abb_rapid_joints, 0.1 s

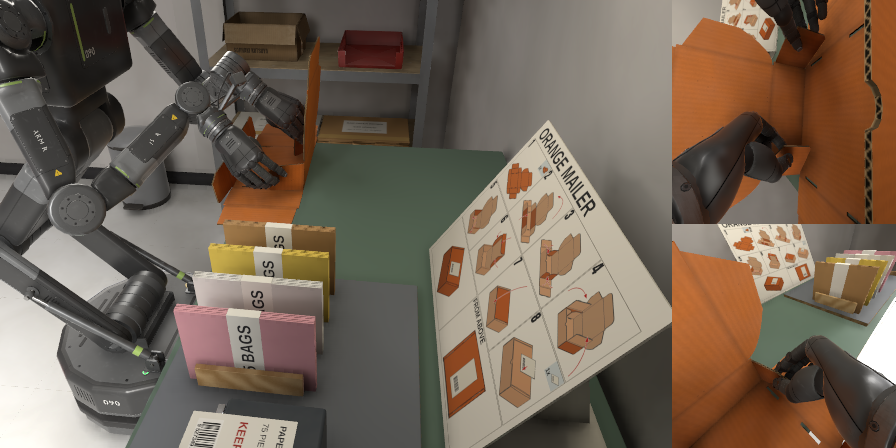R joints 21 17 -41 119 -20 -96 114, 479 -120 870, 57 33 -75, 47 -88 -3, 0, tips 18 40 124, 25 53 126, 4 52 124, -13 49 121, -27 50 109. L joints 29 15 -45 114 -4 -79 -4, 495 66 868, 46 37 -81, -72 68 -10, 0, tips 16 -41 122, 17 -52 123, 7 -45 62, -10 -43 56, -22 -41 51. Torso joints 292. Base. Camera 699 -1024 1370, -8 82 -56, 99 11 1
T_ROB_R: MoveAbsJ [21.2,17.4,-41.5,119.5,-19.7,-96.0,113.6], vmax, fine, tool0;
T_ROB_R: g_MoveTo 0.0;
T_ROB_R: Set_thumb [18.0,39.6,124.3];
T_ROB_R: Set_index [25.1,53.3,126.3];
T_ROB_R: Set_middle [4.0,51.7,124.4];
T_ROB_R: Set_ring [-12.9,48.6,121.0];
T_ROB_R: Set_little [-27.2,49.6,109.4];
T_ROB_L: MoveAbsJ [29.1,15.3,-44.9,113.5,-4.4,-79.1,-4.3], vmax, fine, tool0;
T_ROB_L: g_MoveTo 0.0;
T_ROB_L: Set_thumb [15.9,-40.9,122.0];
T_ROB_L: Set_index [16.8,-52.3,123.1];
T_ROB_L: Set_middle [6.9,-44.9,62.4];
T_ROB_L: Set_ring [-10.3,-43.2,55.9];
T_ROB_L: Set_little [-22.0,-41.4,51.2];
Set_torso [292.0];
Set_base [0.0,0.0,0.0];

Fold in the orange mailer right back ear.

T_ROB_R: MoveAbsJ [20.7,17.7,-41.2,120.7,-17.9,-95.4,112.7], vmax, fine, tool0;
T_ROB_R: Set_thumb [16.0,39.6,124.3];
T_ROB_R: Set_index [23.1,54.3,126.3];
T_ROB_R: Set_middle [4.1,53.2,124.8];
T_ROB_R: Set_ring [-12.8,51.6,121.0];
T_ROB_R: Set_little [-27.2,51.6,109.4];
T_ROB_L: MoveAbsJ [28.5,15.6,-45.1,113.0,-3.9,-78.7,-4.3], vmax, fine, tool0;
T_ROB_L: Set_thumb [25.8,-64.4,110.7];
T_ROB_L: Set_index [24.8,-21.4,102.2];
T_ROB_L: Set_middle [6.8,-44.8,63.2];
T_ROB_L: Set_ring [-10.7,-42.8,55.3];
T_ROB_L: Set_little [-21.6,-41.4,51.3];
Set_base [0.0,-0.2,0.0];
